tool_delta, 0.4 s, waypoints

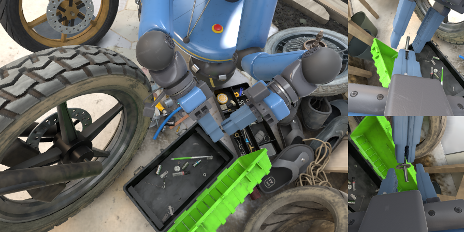R 118 481 164, 61 60 -53, 17 -74 -65, 35. L 156 476 174, -74 52 -43, -12 53 84, 4. Camera 949, 5 92 38, 100 -6 0

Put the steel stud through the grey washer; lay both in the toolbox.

R496500495500501501500 L500500501500500500496
